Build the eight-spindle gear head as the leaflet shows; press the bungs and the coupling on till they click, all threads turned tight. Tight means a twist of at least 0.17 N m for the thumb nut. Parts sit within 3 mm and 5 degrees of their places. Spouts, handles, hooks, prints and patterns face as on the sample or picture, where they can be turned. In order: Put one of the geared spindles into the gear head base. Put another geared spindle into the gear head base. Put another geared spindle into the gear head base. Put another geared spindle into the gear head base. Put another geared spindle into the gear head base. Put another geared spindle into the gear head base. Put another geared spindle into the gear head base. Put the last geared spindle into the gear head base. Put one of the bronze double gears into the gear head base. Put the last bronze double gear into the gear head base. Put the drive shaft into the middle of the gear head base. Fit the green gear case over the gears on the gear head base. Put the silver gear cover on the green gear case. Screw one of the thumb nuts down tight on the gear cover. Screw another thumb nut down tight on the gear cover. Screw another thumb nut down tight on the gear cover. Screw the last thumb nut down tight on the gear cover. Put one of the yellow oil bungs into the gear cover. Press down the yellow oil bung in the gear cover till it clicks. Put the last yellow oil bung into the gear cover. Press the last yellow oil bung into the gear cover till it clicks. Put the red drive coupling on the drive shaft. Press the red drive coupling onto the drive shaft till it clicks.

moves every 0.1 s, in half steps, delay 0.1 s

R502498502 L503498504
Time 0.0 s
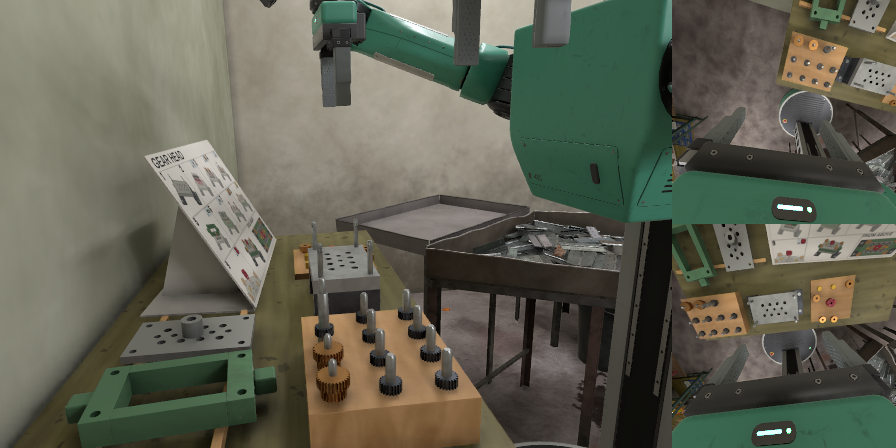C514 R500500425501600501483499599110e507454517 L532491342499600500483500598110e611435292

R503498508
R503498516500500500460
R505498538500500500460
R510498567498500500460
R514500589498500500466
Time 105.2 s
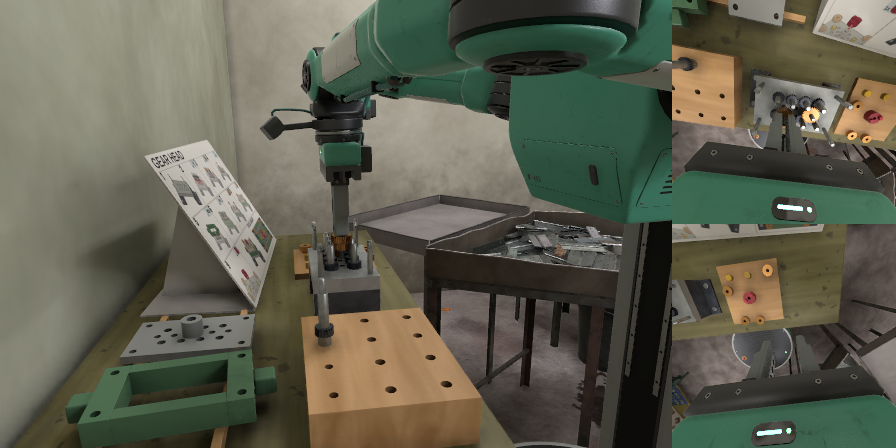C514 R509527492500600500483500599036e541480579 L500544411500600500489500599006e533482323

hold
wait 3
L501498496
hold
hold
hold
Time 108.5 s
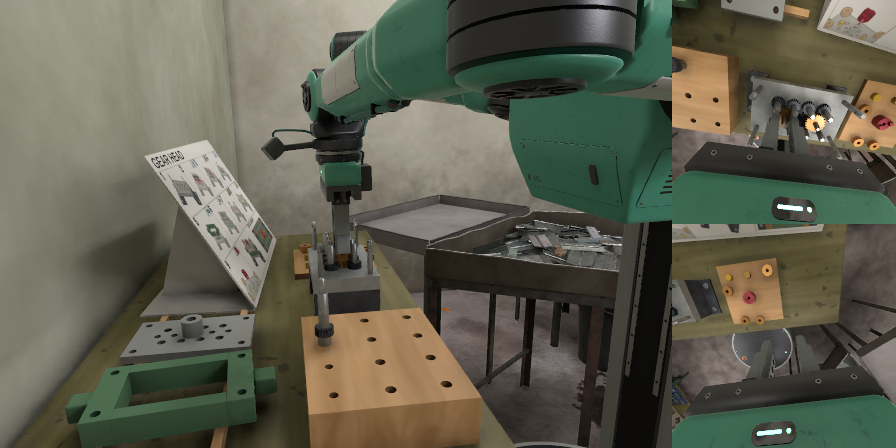C514 R509527492500600500483500599036e541480579 L500550410500600500489500599014e532485324

L501474496500500500509
L502460486
L501452469
L496466442
L491484416
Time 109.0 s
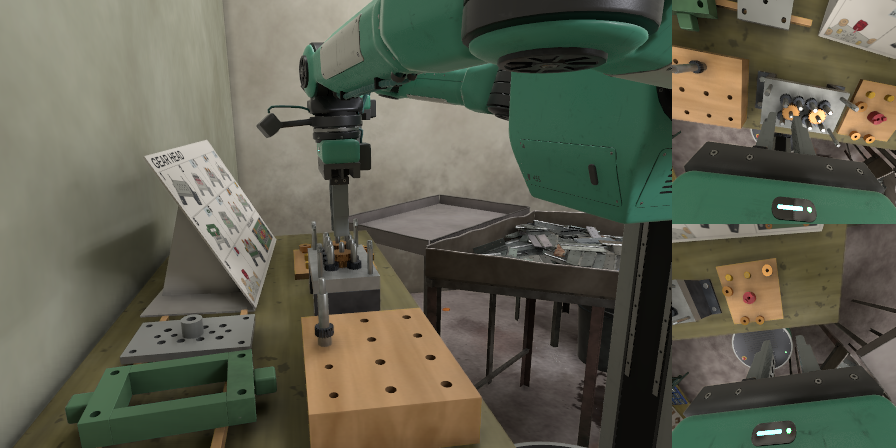C514 R509527492500600500483500599036e541480579 L499541401500600500488500599023e536481318

L491496402e549500434
L490500396e554498436
L490498398500500502500
L491498402
L493500414
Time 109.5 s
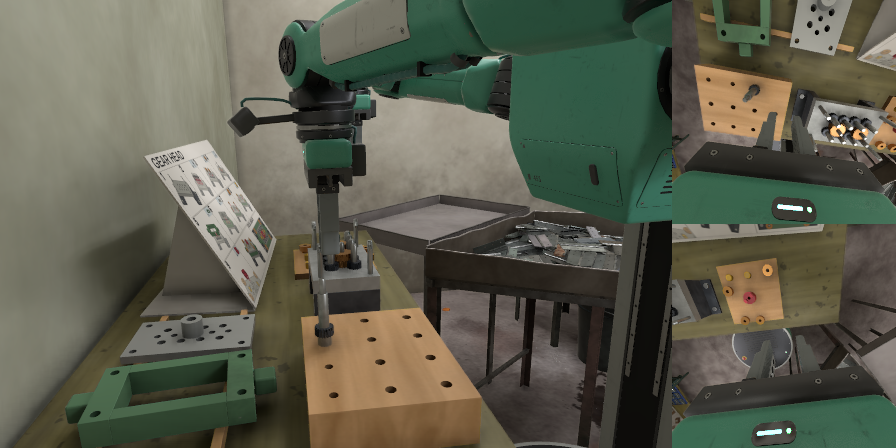C514 R509527492500600500483500599036e541480579 L496541376500600501489499599023e551482300

L494504430
L496518456
L500534480
L501546494
L502546500
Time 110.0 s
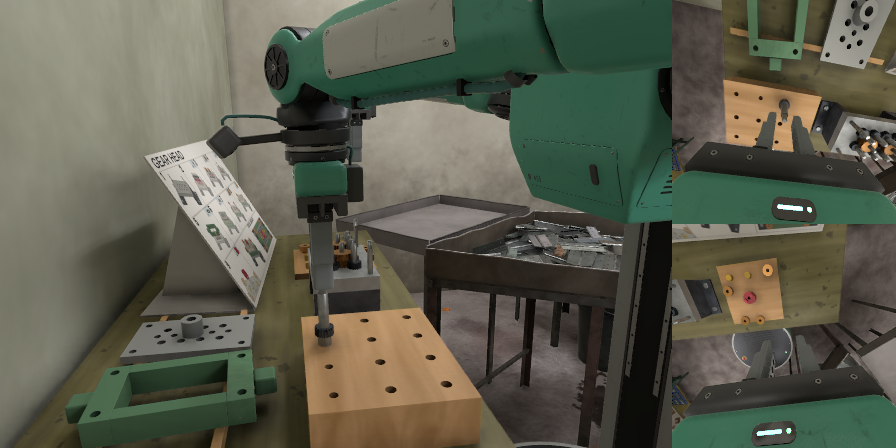C514 R509527492500600500483500599036e541480579 L495549365500600500489500599023e556486295

L502534500
L502518500
hold
hold
hold
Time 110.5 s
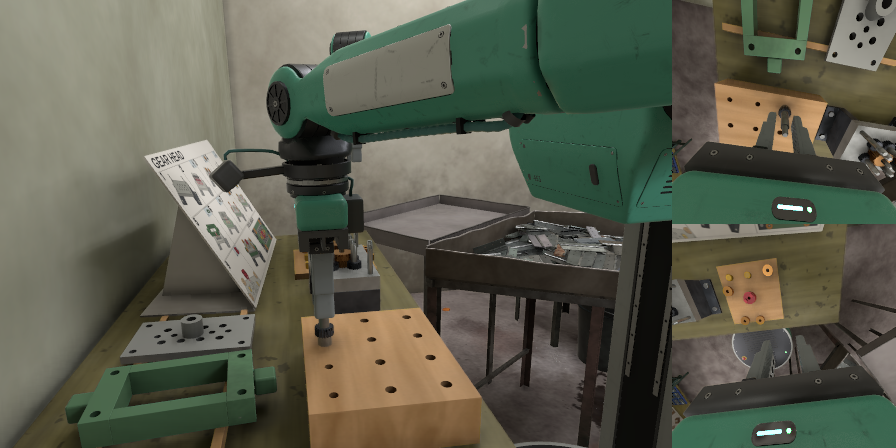C514 R509527492500600500483500599036e541480579 L495553365500600500488500599023e556489295

hold
hold
L502498502
L500500502500500500477
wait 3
L502498500
L502488500
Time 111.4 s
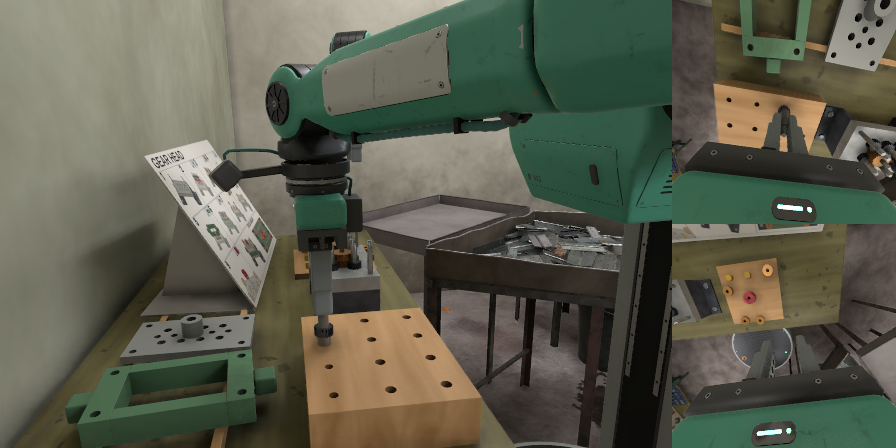C514 R509527492500600500483500599036e541480579 L495553366500600500488500599010e556489296

L502474502
L503448508e497472505
L505426517e495462507
L507416541e479462522
L508422566e464464537
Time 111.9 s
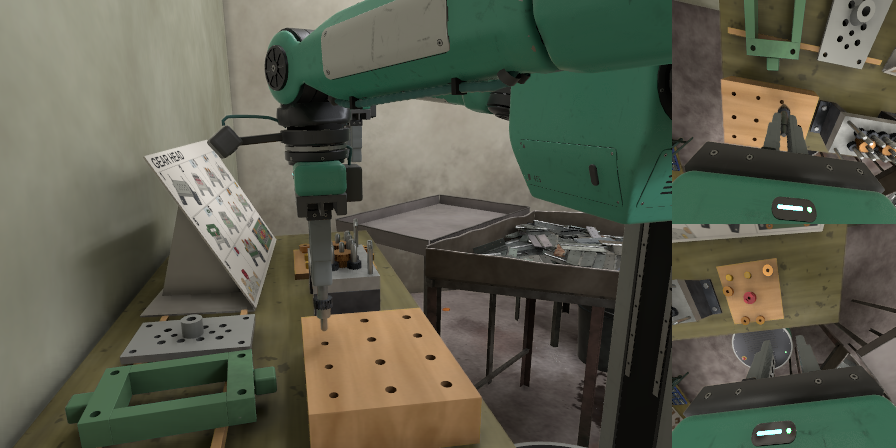C514 R509527492500600500483500599036e541480579 L495538370499600500488499599010e554481298

L509440586e452468549
L511462598e447478556
L512480601e444484565
L512492603e445488569
L512498601e448490572
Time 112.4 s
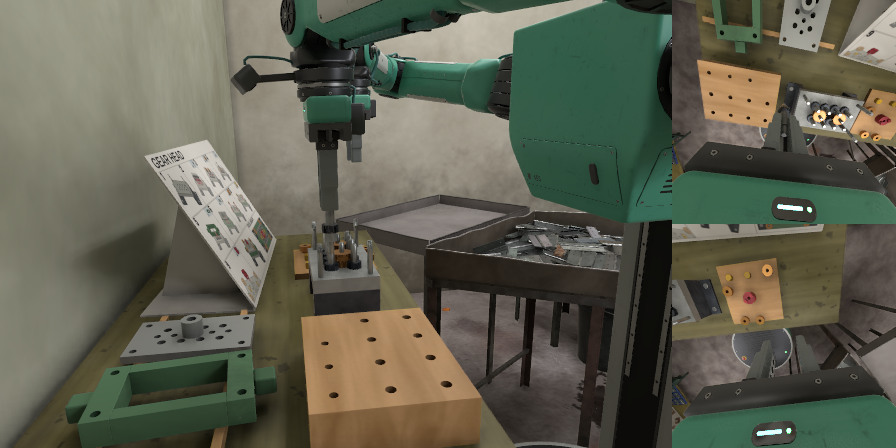C514 R509527492500600500483500599036e541480579 L498529397500600500488500599010e540475314

L511502596
L510510579
L508522559
L506536532
L504544510
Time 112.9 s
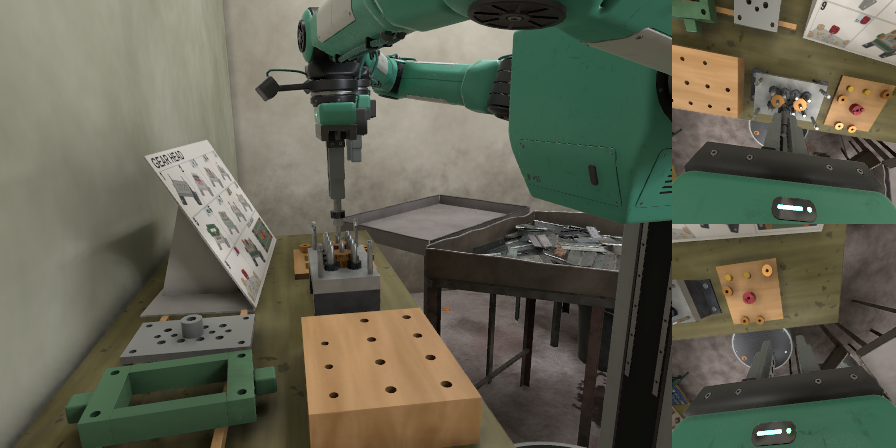C514 R509527492500600500483500599036e541480579 L500534416500600500488500599010e531476328

L504534499
L504518497
L502506500
L502500500
hold
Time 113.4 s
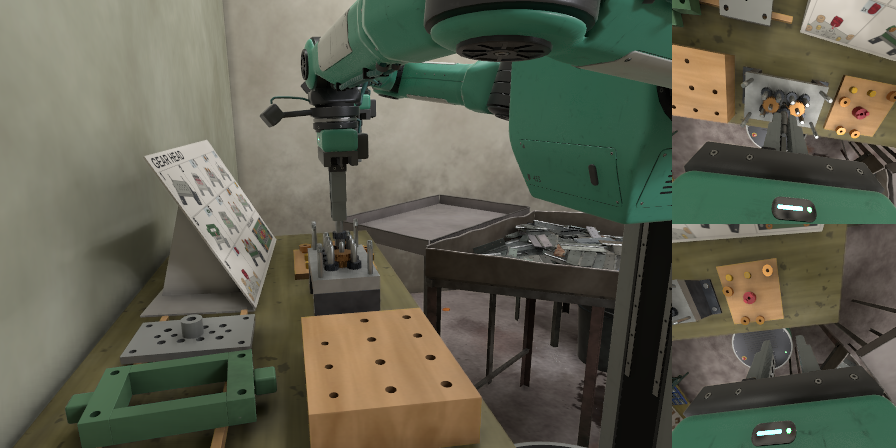C514 R509527492500600500483500599036e541480579 L500540417500600500488500599010e530479329

hold
hold
L502504498
L502512498
L502512498
L504506497
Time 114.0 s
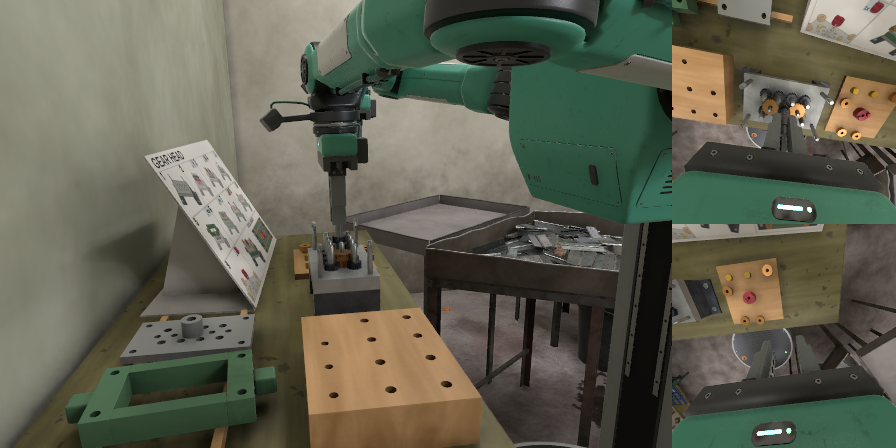C514 R509527492500600500483500599036e541480579 L499542416500600500488500599010e530480329

L504504497
hold
L502500500
hold
hold
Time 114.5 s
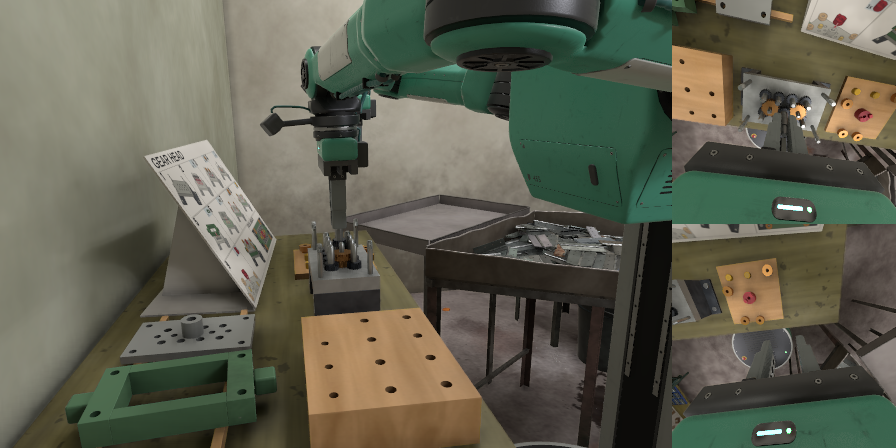C514 R509527492500600500483500599036e541480579 L500543416500600500488500599010e530481329

hold
L504506497
L504512497
L502512498
L502510500
hold
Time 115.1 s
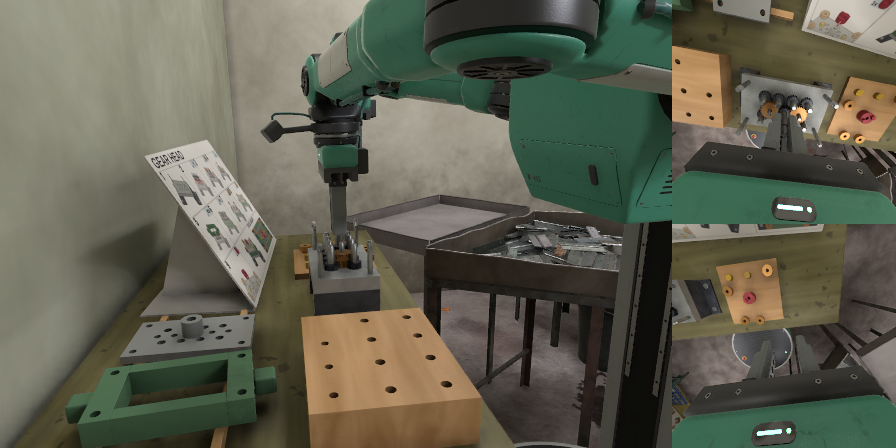C514 R509527492500600500483500599036e541480579 L500546416500600500488500599010e530482329

L502500498502500500513
hold
hold
hold
L504496499
L504486499
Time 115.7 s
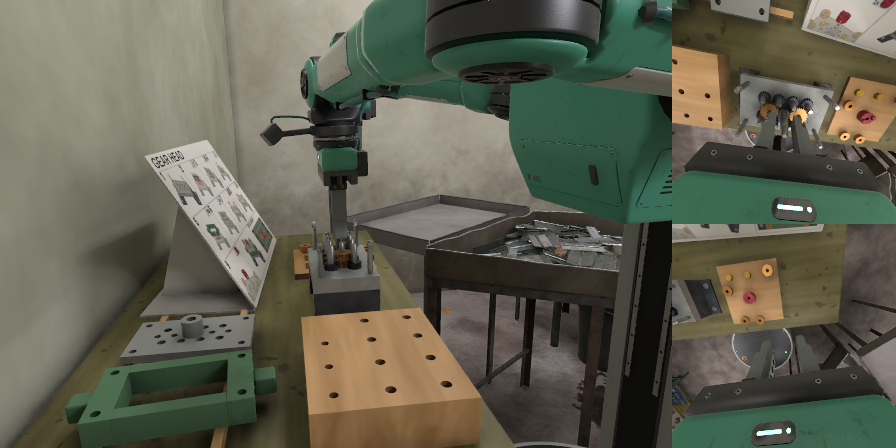C514 R509527492500600500483500599036e541480579 L500546416500600501488499599023e530483328

L502472498
L502454498
L502442498e504466501
L496454487
L485474472498498500540
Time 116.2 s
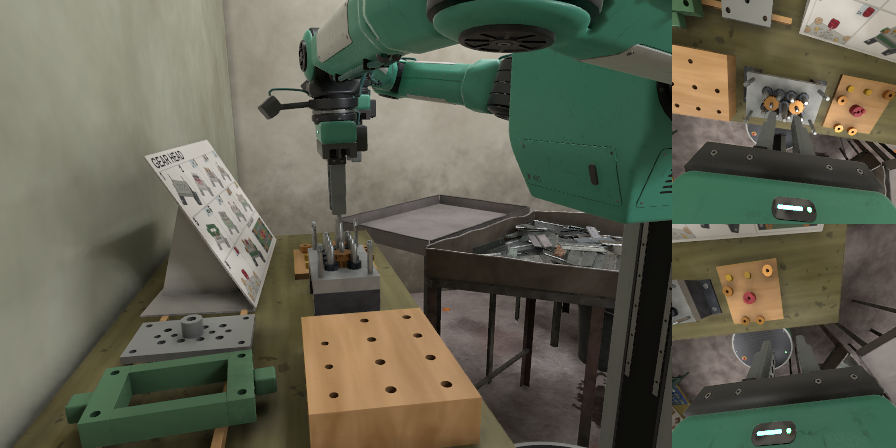C514 R509527492500600500483500599036e541480579 L499535415500600501488499599023e531476327

L471490448500498500540
L455496427500498500540
L448500414500496500540
L446500410500496500540
L446502410500496502500
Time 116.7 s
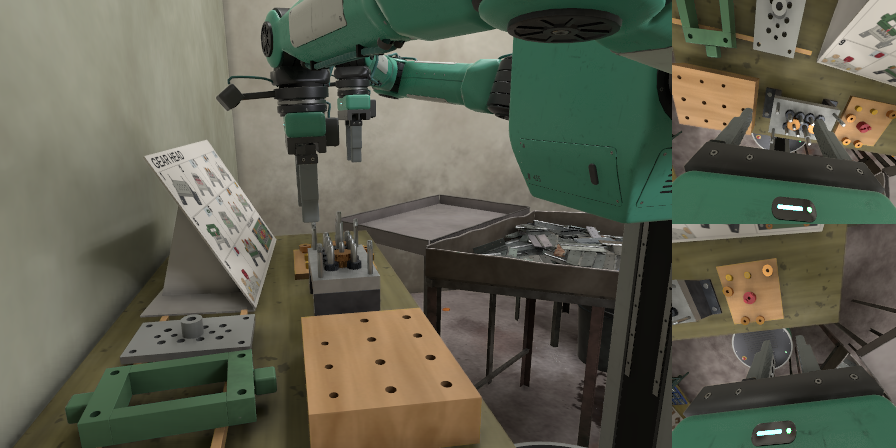C514 R509527492500600500483500599036e541480579 L485534394500600501485499599109e537478317

L446508412500496502500
L446524414498496500500
L449542418498496500500e509522484
L452556423e508526486
L452562425500496502500
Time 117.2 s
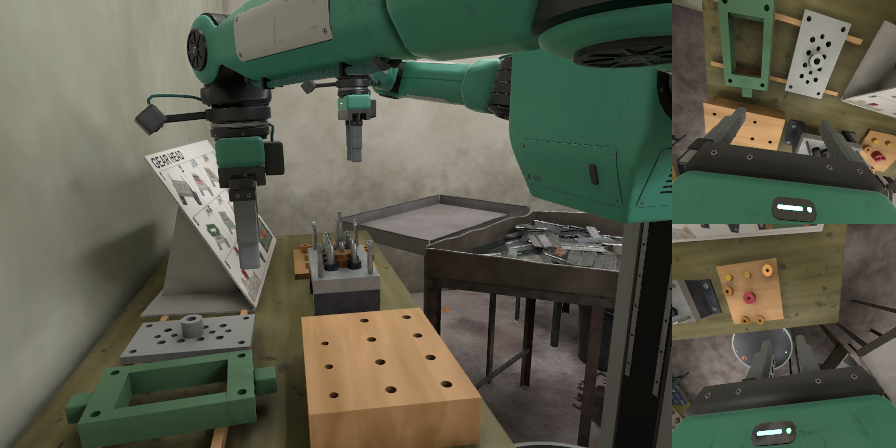C514 R509527492500600500483500599036e541480579 L471543373500600501483499598109e541483311

L454564425
L457562426500496500500
L458558434
L463552441498498502500
L477534461498498502500
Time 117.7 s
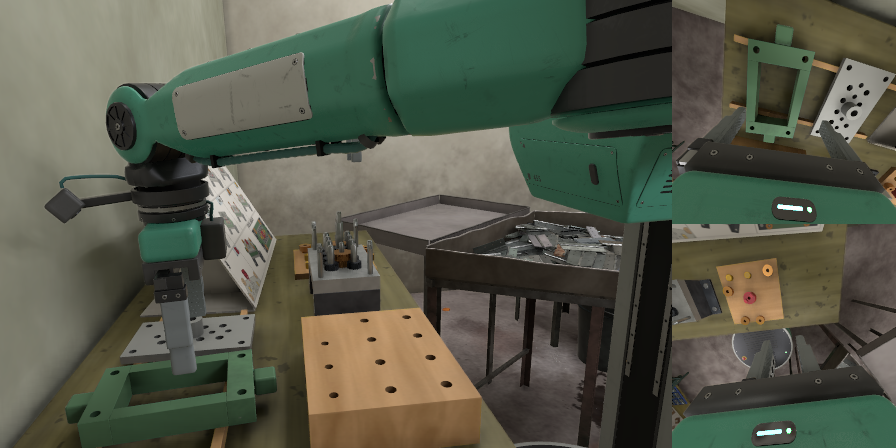C514 R509527492500600500483500599036e541480579 L459559354500600501479499598109e541493310

L488516480
hold
hold
hold
hold
hold
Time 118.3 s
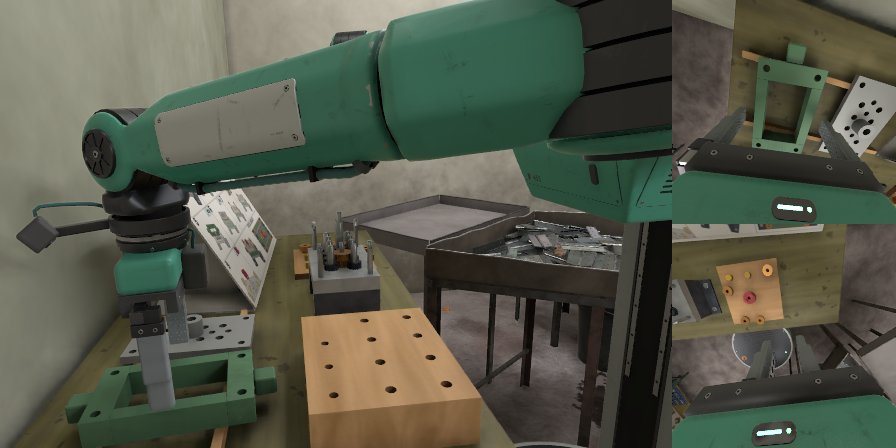C514 R509527492500600500483500599036e541480579 L457562352500600500479500598109e540494311

L504502499
L504508501
L504518501
L502526500
L502530500
L502530500
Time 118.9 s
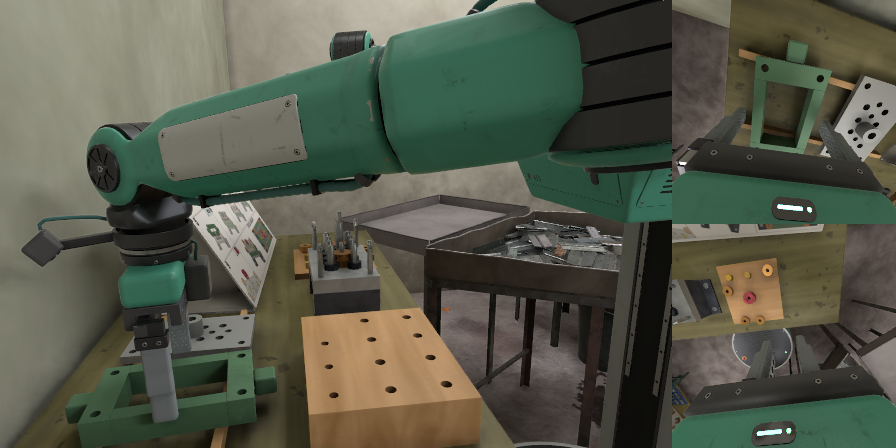C514 R509527492500600500483500599036e541480579 L457567352500600500479500598109e540497311

L502518500
L502508500500500502460
L504502499500500502460
L504500499500500500460
L502498500500500500460
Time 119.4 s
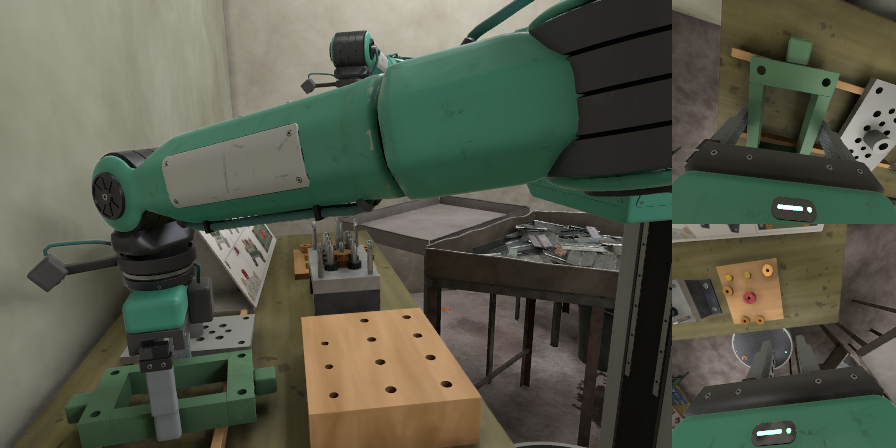C514 R509527492500600500483500599036e541480579 L457571352499600500479499598092e540498311

L502498500500500500490
L502490500500500500490
L502478500500500500490
L505456505500496500500
L513438514500490500500
L527426536500476500500
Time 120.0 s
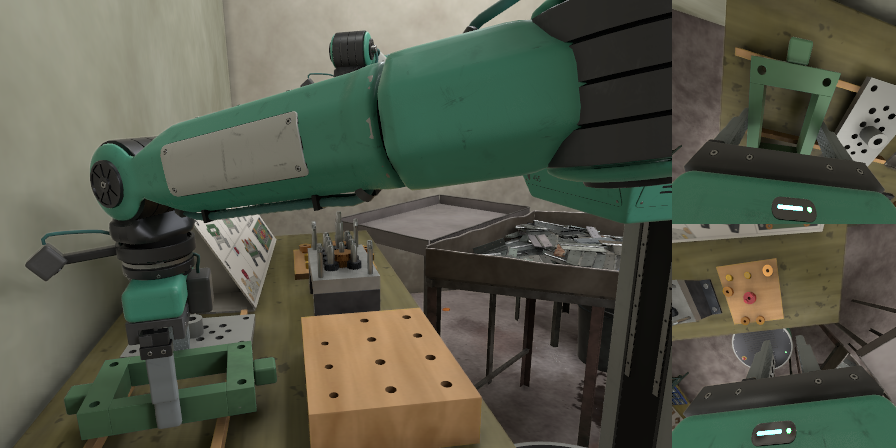C514 R509527492500600500483500599036e541480579 L458565353499600500476499597092e541495310

L541424558500462500500e500460500
L550426574500452500500e495456507
L555428584500448500500
L560428587500444498500
L560428587502444498500
